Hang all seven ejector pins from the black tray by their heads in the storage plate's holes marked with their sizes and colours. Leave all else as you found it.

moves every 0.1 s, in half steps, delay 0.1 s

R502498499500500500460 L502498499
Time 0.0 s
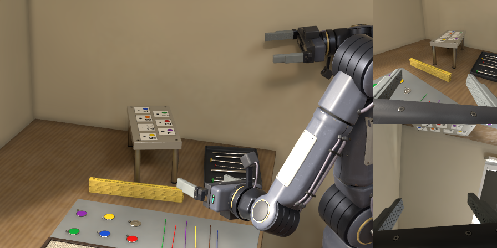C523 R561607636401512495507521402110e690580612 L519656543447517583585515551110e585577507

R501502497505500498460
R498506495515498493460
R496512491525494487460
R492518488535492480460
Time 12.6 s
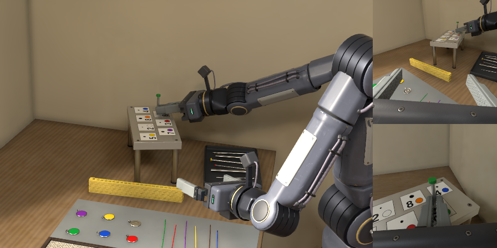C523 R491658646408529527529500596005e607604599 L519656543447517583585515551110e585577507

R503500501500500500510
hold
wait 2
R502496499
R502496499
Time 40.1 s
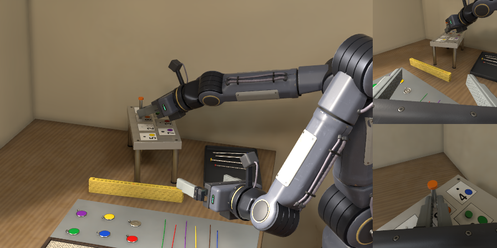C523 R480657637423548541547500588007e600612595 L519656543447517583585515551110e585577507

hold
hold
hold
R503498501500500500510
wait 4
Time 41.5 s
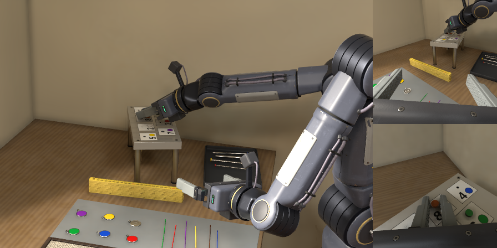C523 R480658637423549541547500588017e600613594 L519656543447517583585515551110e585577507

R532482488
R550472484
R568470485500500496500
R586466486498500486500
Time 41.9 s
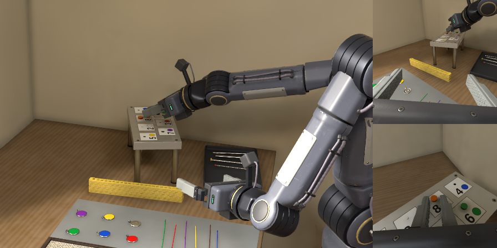C523 R484656635423548541547500588017e604606591 L519656543447517583585515551110e585577507

R602464487495500474496
R609466489494498461500
R612472491491496451500
R616476494486492440500
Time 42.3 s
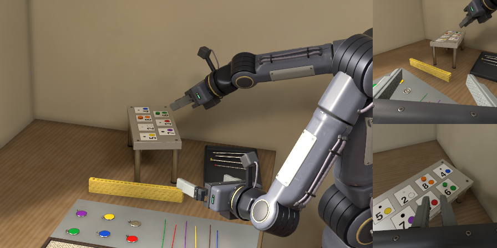C523 R505648632432562539546494589017e619592593 L519656543447517583585515551110e585577507

R616482494482492436500
R612490496481490434500
R605498495479488433500
R597508496474486433500
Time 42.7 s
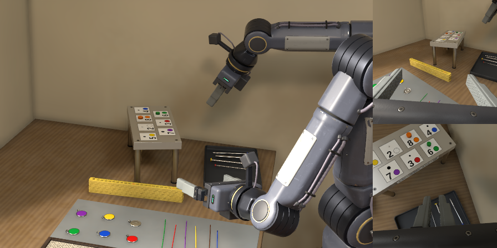C523 R529645631464589528536485592013e628587603 L519656543447517583585515551110e585577507

R588520496473486435500
R577540496471486434500
R564560496470488437500
R537582494475490450500
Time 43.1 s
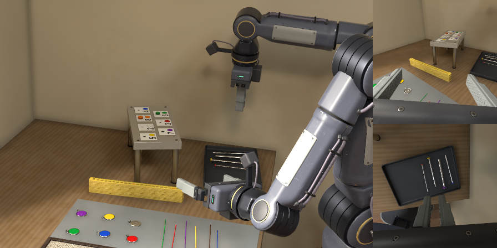C523 R547649630507599509520490598013e620594609 L519656543447517583585515551110e585577507

R509594491482492464500
R484598489488496479500
R470592492
R468578492499500498500
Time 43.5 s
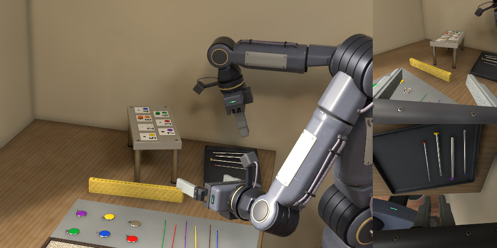C523 R550668629535594496513499599013e606609613 L519656543447517583584515551110e585577507

R472558495
R476540495
R485526496
R495512498
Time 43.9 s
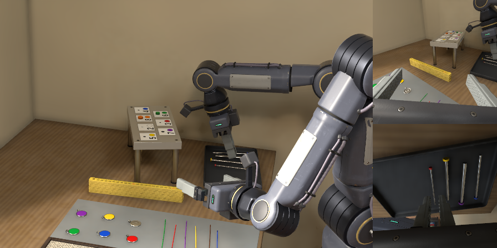C523 R543682627536593496513499599013e598620613 L519656543447517583584515551110e585577507

hold
hold
hold
R504510500498500501500
R508520499
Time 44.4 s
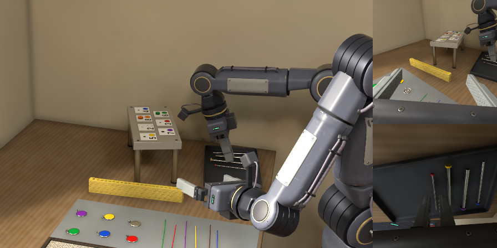C523 R542683627535593496513500599013e598622613 L519656543447517583585515551110e585577507

R508522499
R504516498
R502512499
R503508501
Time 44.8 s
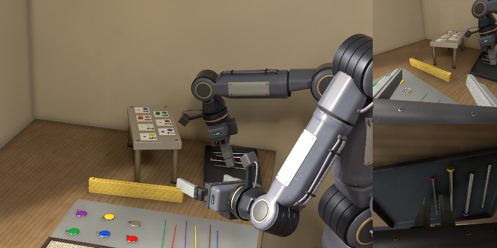C523 R543688627535593495513500599013e598621613 L519656543447517583585515551110e585577507

R503504501
hold
R502500499500500500487
hold
hold
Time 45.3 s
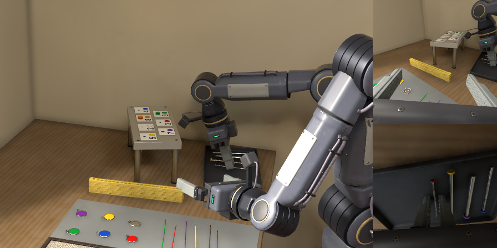C523 R543689627535593495513500599013e598622613 L519656543447517583585515551110e585577507

hold
hold
hold
hold
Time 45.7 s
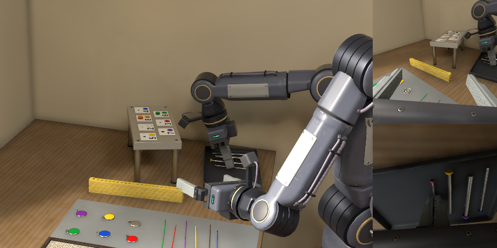C523 R543689627535593495513500599002e598622613 L519656543447517583585515551110e585577507

hold
hold
R502484499
R500468500
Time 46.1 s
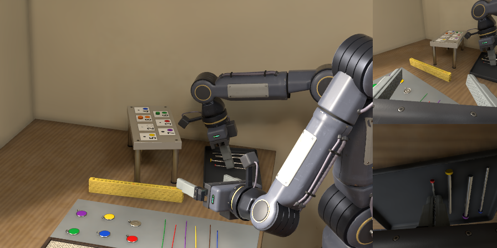C523 R543689627535593495513500599002e598622613 L519656543447517583585515551110e585577507

R496446502502502504500
R490432502505502506500
R478414505516506517500
R469408505528512529500
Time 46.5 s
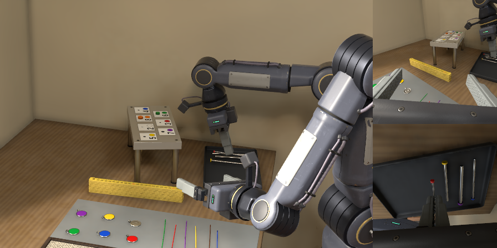C523 R541679627533594496514499599002e598620612 L519656543447517583585515551110e585577507

R464412507536516541500
R459422507538518546500
R456432509538518551500
R456438509537518554500
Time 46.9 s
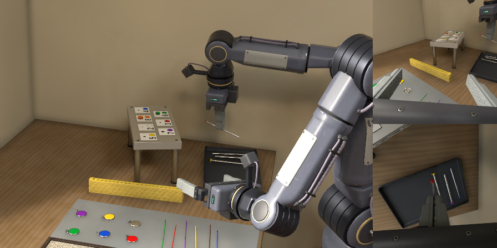C523 R532659629504598520529479593002e606606605 L519656543447517583585515551110e585577507

R458446508534518557500
R457452506531516559500
R452456506527514560500
R450458507525512561500
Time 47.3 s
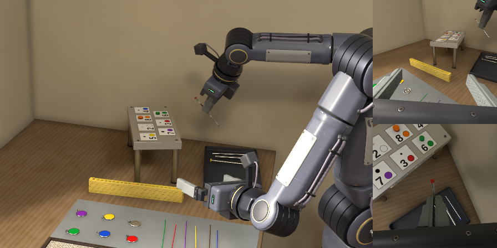C523 R522648630469584544551475583002e617594596 L519656543447517583585515551110e585577507

R448464506523510562500
R443470504522510563500
R432482504518506560500
R426490502516504554500
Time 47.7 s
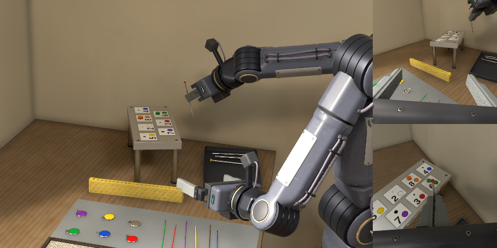C523 R510641631441556559565489575002e620592583 L519656543447517583585515551110e585577507

R434506499510502537500
R443516495506500519500
R460520498
R478518499
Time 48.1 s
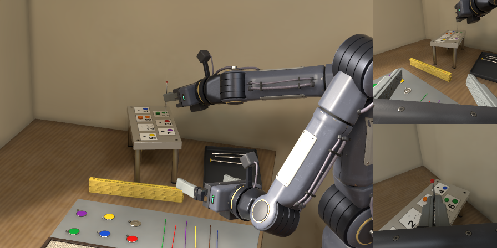C523 R497643631432538562567500574002e610603572 L519656543447517583584515551110e585577507

R490510498
hold
hold
hold
hold
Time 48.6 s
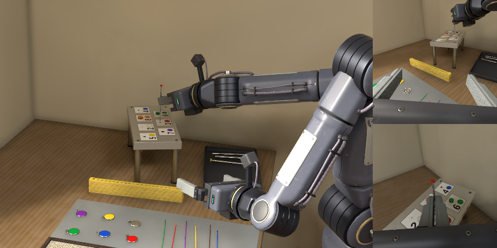C523 R493645631432537563567499574002e607606573 L519656543447517583585515551110e585577507

hold
R504502500
R504504500
R504504500
R503502501
R502502499
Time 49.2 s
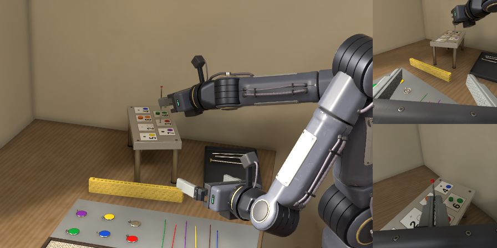C523 R494646631432537563567500574002e607606572 L519656543447517583585515551110e585577507

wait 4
R504498500
hold
R503500501
hold
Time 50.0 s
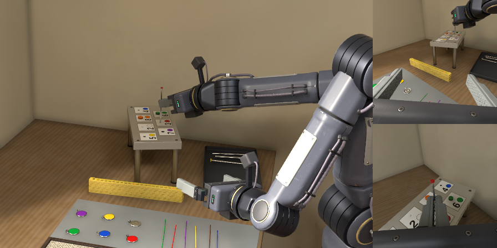C523 R494647631432537563567499574002e607607572 L519656543447517583585515551110e585577507

R503502501
R503504501
R502508499
R502510499501500502500
